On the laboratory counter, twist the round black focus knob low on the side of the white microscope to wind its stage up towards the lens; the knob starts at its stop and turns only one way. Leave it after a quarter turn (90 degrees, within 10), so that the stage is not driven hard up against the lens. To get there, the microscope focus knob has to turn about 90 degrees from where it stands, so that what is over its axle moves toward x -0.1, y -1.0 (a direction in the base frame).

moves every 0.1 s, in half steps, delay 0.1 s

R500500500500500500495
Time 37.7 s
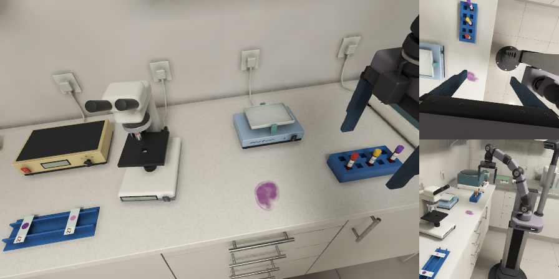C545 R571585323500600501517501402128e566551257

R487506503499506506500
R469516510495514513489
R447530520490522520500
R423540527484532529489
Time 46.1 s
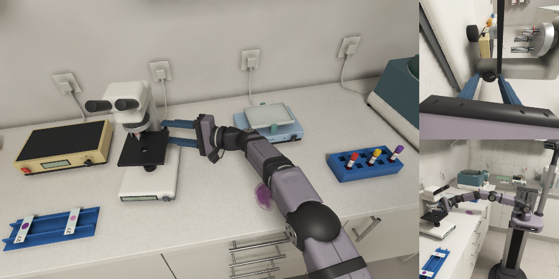C545 R456628391406510532494401513054e543604297

R500498500510498500460
R500500500504498501460
R500500500502500500461
hold
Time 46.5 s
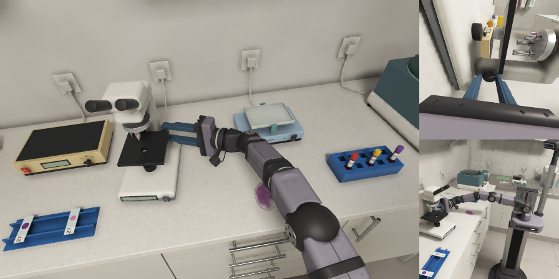C545 R456628391406509532494401508039e543605297

hold
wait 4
R500500498
hold
hold
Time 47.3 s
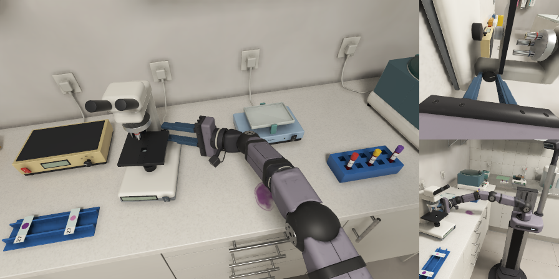C545 R456628391406509532494401508040e543604297

R500500498484502501500
R500502498467504499500
R500502498449510498500
R500502498435514497500
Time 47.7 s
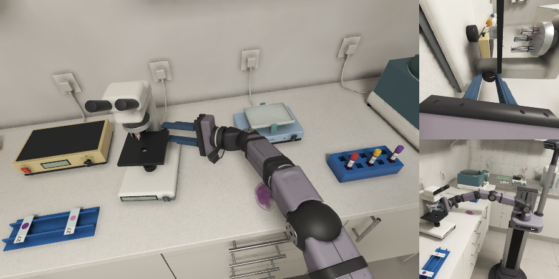C545 R456628391408520533494407537040e543601296

R500502498431518496500
R502502498435520499500
R502500498451520500500
R500500500469514502500
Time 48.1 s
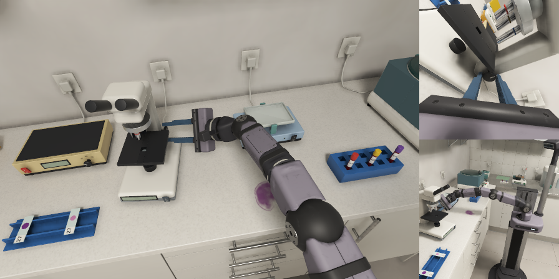C545 R456629391413536533499431572040e542598295

R500498500483508503500
R500498500491504502500
hold
hold
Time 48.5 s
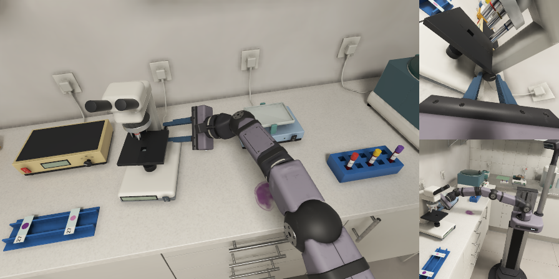C545 R456629391414538533500435576040e541599295

R500498500500502502514
hold
hold
hold
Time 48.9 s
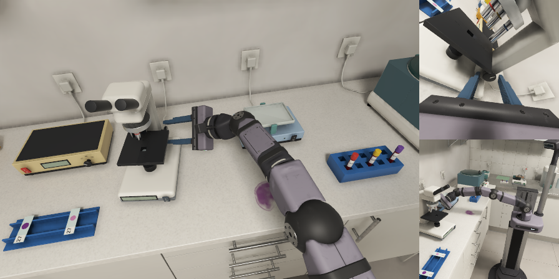C545 R456628391414537533501435576054e541598295

R502500500
R511500496498500498500
R522500492499500496500
R540500486497500493500
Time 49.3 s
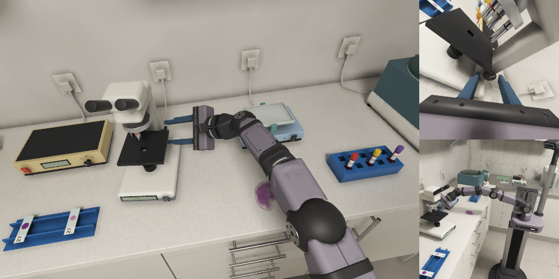C545 R459629389414539533500436577054e542594294

R555496479496500491500
R565484475496500491500
R565472475498500491540
R557452479497498493540
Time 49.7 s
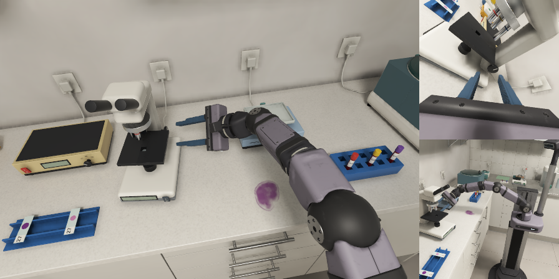C545 R471625385417545533497437578074e548580289

R546436483497498495540
R533436489498500498534
R520446494
R507470497
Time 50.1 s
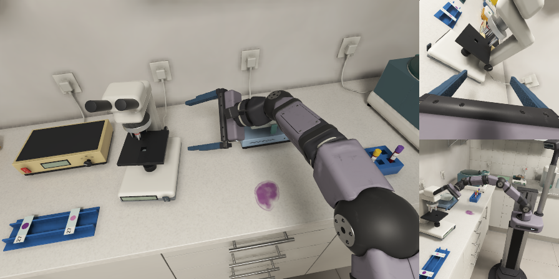C545 R479612382417546532496438579128e552574285

R502492500
hold
hold
hold
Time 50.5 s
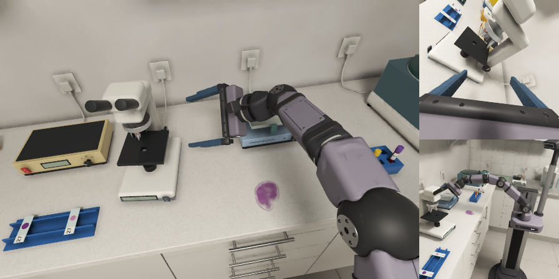C545 R479611382418547532496438579128e552573284

hold
hold
hold
hold
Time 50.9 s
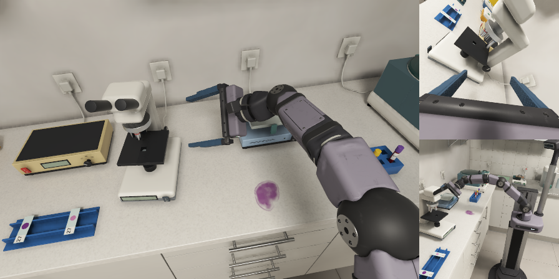C545 R479611382417547532496438579128e552573284

hold
hold
hold
hold
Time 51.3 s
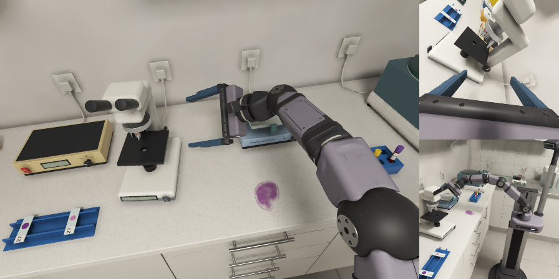C545 R479611382417547532496438579128e552573284

done
